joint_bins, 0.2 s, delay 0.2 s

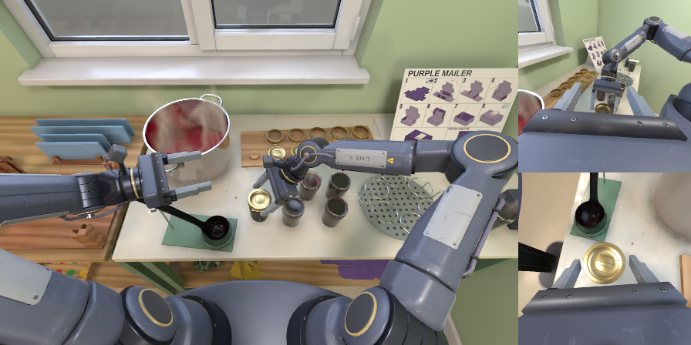R joints 30 62 53 107 135 -43 -59, 413 -6 103, -14 58 -80, 97 23 0, 86. L joints 40 12 15 131 70 67 33, 372 130 305, 36 -92 -15, -93 -36 0, 81. Torso joints 572. Base. Head 0 54. Camera 45 0 755, 58 0 -81, 0 -100 0

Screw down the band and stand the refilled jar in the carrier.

105 129 125 116 116 99 109 199 128 128 128 128 128 128 128 188 128 128 128 128 128 128
